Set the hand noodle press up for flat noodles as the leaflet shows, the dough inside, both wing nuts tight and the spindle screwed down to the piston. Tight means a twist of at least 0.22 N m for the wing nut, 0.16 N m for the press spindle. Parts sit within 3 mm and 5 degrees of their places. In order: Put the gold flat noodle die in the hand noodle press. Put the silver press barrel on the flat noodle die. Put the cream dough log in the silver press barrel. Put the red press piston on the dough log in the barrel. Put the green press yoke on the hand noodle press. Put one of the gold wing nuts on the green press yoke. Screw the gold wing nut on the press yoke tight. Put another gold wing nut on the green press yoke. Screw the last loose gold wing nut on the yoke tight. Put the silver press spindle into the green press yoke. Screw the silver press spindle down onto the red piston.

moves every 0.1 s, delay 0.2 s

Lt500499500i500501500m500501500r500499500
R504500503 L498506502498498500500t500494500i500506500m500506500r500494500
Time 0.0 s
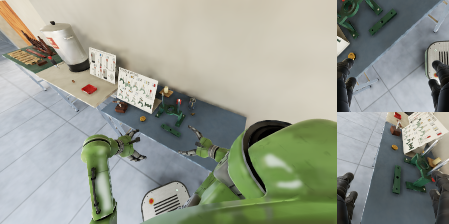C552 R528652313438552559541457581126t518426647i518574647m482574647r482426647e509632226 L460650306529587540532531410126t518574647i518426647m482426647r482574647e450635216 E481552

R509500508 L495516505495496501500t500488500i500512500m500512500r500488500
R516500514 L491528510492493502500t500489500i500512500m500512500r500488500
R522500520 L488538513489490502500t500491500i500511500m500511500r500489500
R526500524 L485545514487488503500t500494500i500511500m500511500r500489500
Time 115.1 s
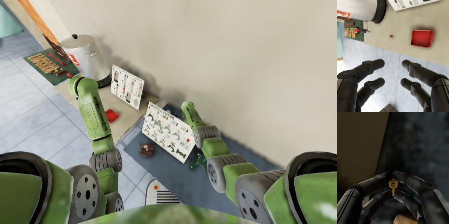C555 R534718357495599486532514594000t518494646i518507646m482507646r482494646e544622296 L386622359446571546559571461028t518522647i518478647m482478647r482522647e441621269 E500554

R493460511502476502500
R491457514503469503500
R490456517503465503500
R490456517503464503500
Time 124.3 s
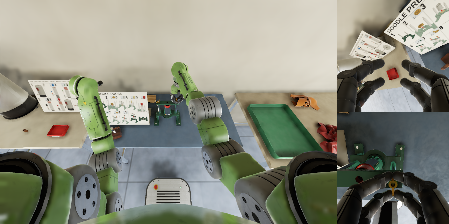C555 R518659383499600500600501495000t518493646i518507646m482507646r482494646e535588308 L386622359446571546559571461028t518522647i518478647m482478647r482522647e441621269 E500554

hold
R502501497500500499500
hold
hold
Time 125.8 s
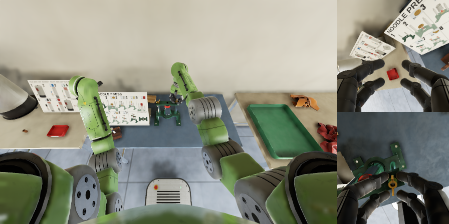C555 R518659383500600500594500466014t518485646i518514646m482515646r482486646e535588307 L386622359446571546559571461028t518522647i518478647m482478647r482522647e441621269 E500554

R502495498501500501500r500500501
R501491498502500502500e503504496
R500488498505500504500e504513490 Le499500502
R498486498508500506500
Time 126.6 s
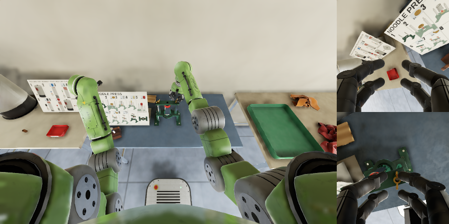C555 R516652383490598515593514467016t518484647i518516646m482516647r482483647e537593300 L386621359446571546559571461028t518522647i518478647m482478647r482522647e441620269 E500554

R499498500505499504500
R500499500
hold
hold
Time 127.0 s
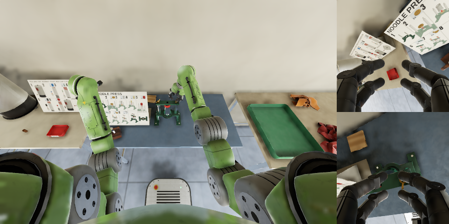C555 R515650384483595525592525470016t518484647i518516646m482516647r482483647e540599293 L386621359446571546559571461028t518522647i518478647m482478647r482522647e441620270 E500554

Ri500500501
Rt500509500i500498502m500499502r500501502
Rt500527499i500496506m500499506r500501506
Rt500545491i500494507m500494508r500506507
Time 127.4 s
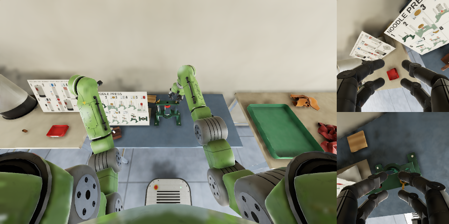C555 R515650384483595525592525470016t518484647i518517647m482516647r482483647e540599292 L386621359446571546559571461028t518522647i518478647m482478647r482522647e441620269 E500554

Rt500544486i500495507m500494506r500503506
Ri500492502m500493502r500507502
Ri500485499
Rt500515489i500492500m500496500r500505500
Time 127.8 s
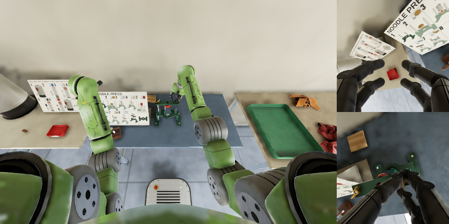C555 R515650384483595525592525470000t518518646i518527657m482513655r482485655e540599292 L386621359446571546559571461028t518522647i518478647m482478647r482522647e441620269 E500554

Rt498510492i500483497m500495497r500505497
Rt492498498i500477485m500493486r500506486
Rt486485501i500478465m500496467r500503467
Rt485483500i500483455m500504459r500496459
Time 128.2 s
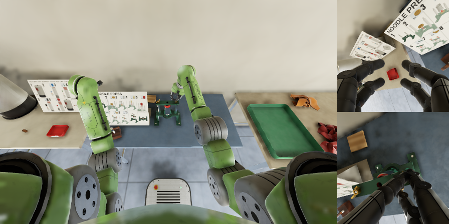C555 R515650384483595525592525470000t517520645i518529658m482507654r482493654e540599292 L386621359446571546559571461028t518522647i518478647m482478647r482522647e441620269 E500554

Rt491484501i500491462m500506466r500495466
Rt495489500i500502480r500497484
Rt498494501r500497494
Rt499499500i500501497m500502498r500499497
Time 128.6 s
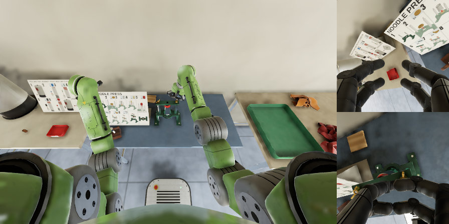C555 R515650384483595525592525470000t502502645i518510613m482509612r482491612e540599292 L386621359446571546559571461028t518522647i518478647m482478647r482522647e441620269 E500554

R501500499t500500501 Le501495498
R500504499t500501500m500500499
R498509500500501500500i500499499
R497515499500501500500
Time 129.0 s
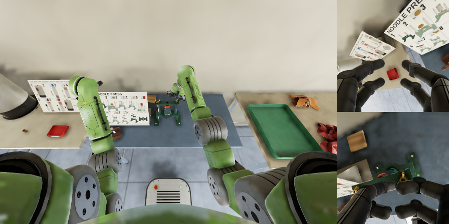C555 R515652384483595525592524470000t500499646i518512609m482511609r482489608e540600292 L386623359446571546559571461028t518522647i518478647m482478647r482522647e441621269 E500554

R498514500t500500501
R499513499
R501508500
R506503505
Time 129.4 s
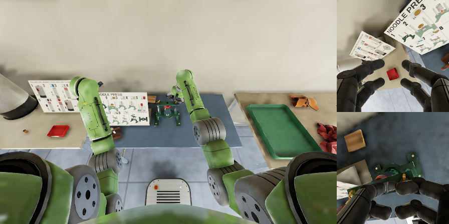C555 R514658384483595525592524469000t500500646i518512608m482511608r482489608e539601293 L386623359446571546559571461028t518522647i518478647m482478647r482522647e441620269 E500554

R512501510
R518500508
R521500500
R519499490
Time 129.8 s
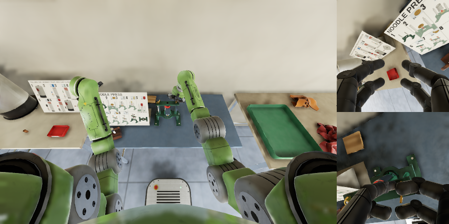C555 R516660387483595525592524469000t500500647i518512608m482511608r482489608e540602295 L386623359446570546559571461028t518522647i518478647m482478647r482522647e441620269 E500554

R515499483t500503499
R507499479t500504498
R499500478500500500500t500505498
R489500482t499505498
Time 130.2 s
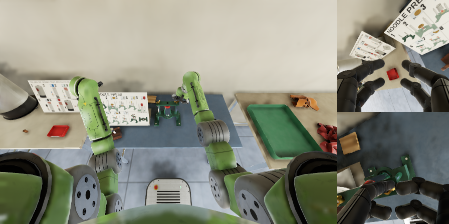C555 R523660383483595526592525470000t501497648i518512608m482511608r482489608e543603291 L386623359446571546559571461028t518522647i518478647m482478647r482522647e441620268 E500554

R482500488
R479499498
R480500507
R485500515
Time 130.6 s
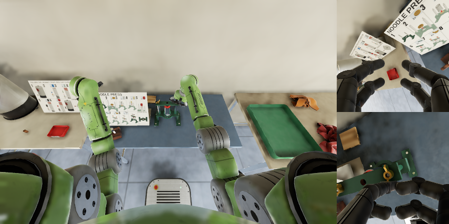C555 R518660378483595526592525469000t501505645i518512608m482511608r482489608e542605286 L386623359446570546559571461028t518522647i518478647m482478647r482522647e441620269 E500554

R493500519t499496501
R503500519
R512500517t500493502
R519499510
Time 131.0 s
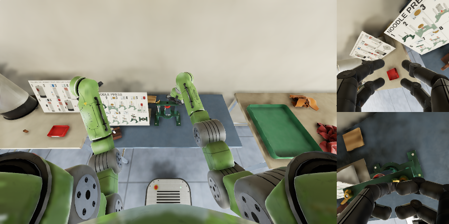C555 R513660384483595525592525469000t499504645i518512608m482511608r482489608e539603292 L386623359446570546559571461028t518522647i518478647m482478647r482522647e441620269 E500554

R522499501t500498501
R521499490t500499501
R516499483
R507500479
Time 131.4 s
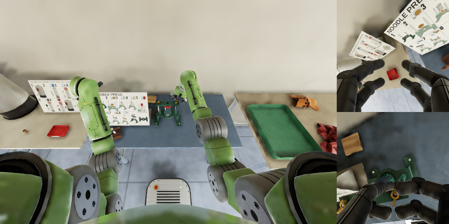C555 R520660387483595526592525469000t499495648i518512608m482511608r482489608e542601294 L386623359446571546559571461028t518522647i518478647m482478647r482522647e442620268 E500554

R498500478t500504498
R489500481t500505497
R482501487t499506497
R478500497t499503498
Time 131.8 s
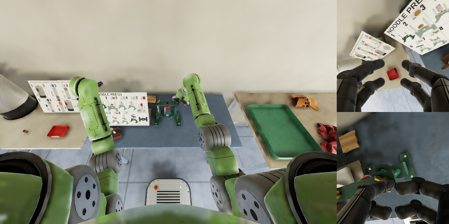C555 R522660380483595526592525469000t501498648i518512608m482511608r482489608e543604287 L386623359446571546559571461028t518522647i518478647m482478647r482522647e441620268 E500554

R479501505
R484500513
R491500518
R495500513t499495502
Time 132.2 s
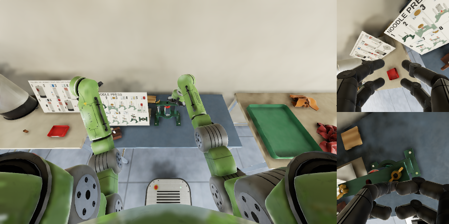C555 R515660380483595526592525469000t501506643i518512608m482511608r482489608e540604288 L386623359446570546559571461028t518522647i518478647m482478647r482522647e441620269 E500554

Rt499493503
Rt499490505
Rt499490506
Rt500494503
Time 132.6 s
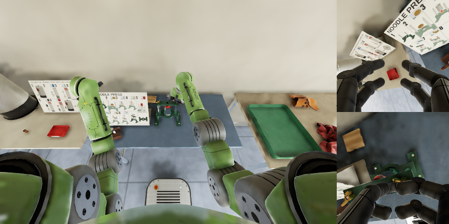C555 R513660384483595525592525469000t500504644i518512608m482511608r482489608e539602293 L386623359446570546559571461028t518522647i518478647m482478647r482522647e441620269 E500554

Rt501500500
R504499502t501502499
R509499508
R516499510e505500511 Le500499501
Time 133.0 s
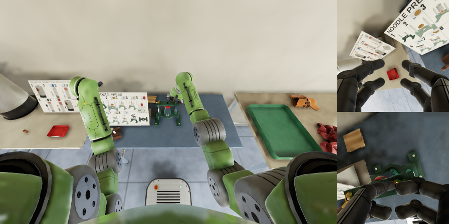C555 R513660384483595526592525470000t500498647i518512608m482511608r482489608e539602292 L386623359446571546559571461028t518522647i518478647m482478647r482522647e441620268 E500554

R521499506t500502499
R521500498t501503499
R519500488t501504499
R512500480t501505499
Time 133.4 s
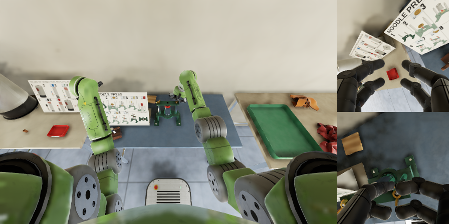C555 R519660387483595526592525470000t499497648i518512608m482511608r482489608e541602295 L386623359446571546559571461028t518522647i518478647m482478647r482522647e442620268 E500554

R504499477t500505498
R494499479t500505498
R486500484
R480501493t499501499
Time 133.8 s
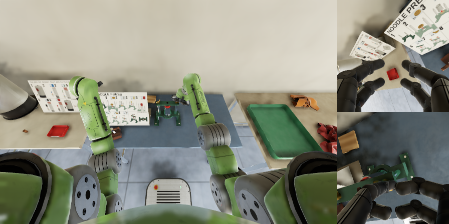C555 R522660380483595526592525470000t501501647i518512608m482511608r482489608e543604288 L386623359446571546559571461028t518522647i518478647m482478647r482522647e441620268 E500554

R479501502
R482501510t498497501
R488500516
R496500519
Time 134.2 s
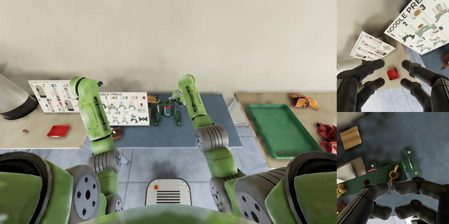C555 R515660380483595526592525469000t501507644i518512608m482511608r482489608e541605287 L386623359446570546559571461028t518522647i518478647m482478647r482522647e441620269 E500554

R505500519t499489504
R514502515t500488505
R520502509
R522501500t500496502
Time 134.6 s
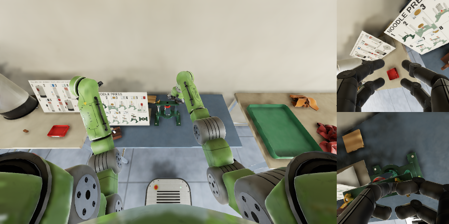C554 R515660387483595525592525469000t499504645i518512608m482511608r482489608e540602295 L386623360446570546559571461028t518522647i518478647m482478647r482522647e441620270 E500554

R520499489t500497501
R513499481t501500500
R504499476t501504498
R494499478
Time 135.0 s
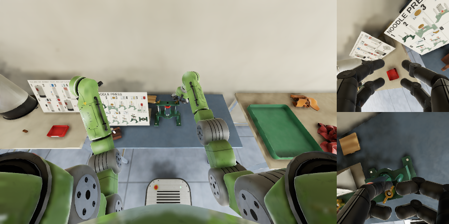C555 R522660384483595526592525470004t500491650i518512608m482511608r482489608e543602292 L386623359446571546559571461028t518522647i518478647m482478647r482522647e441620268 E500554

R485500481t498504498
R479499490t498502499
R477500500t497502499
R482499505t497501499
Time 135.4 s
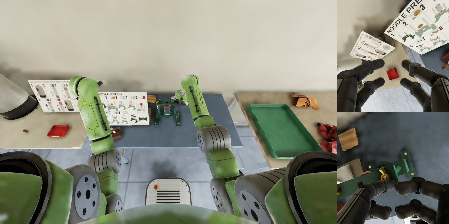C555 R519660378483595526592525469000t502499647i518512608m482511608r482489608e542605286 L386622359446570546559571461028t518522647i518478647m482478647r482522647e441620268 E500554

R489496504
R494490501t498491503
R496482500t499489504
R497480500
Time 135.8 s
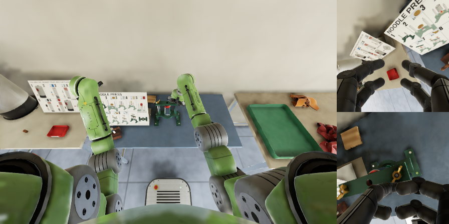C555 R514659380483595526592524469000t499509642i518512608m482511608r482489608e540603288 L386623359446570546559571461028t518522647i518478647m482478647r482522647e441620269 E500554

R498485499t500494503
R500492499t500497502
R501496499t501498501
Re500503502 Le500499501
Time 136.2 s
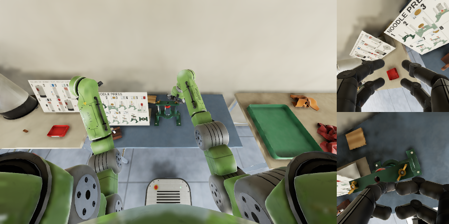C555 R514653380483595526592525470000t499499647i518512608m482511608r482489608e540600288 L386623359446571546559571461028t518522647i518478647m482478647r482522647e442620269 E500554

Rt501502500
hold
hold
hold
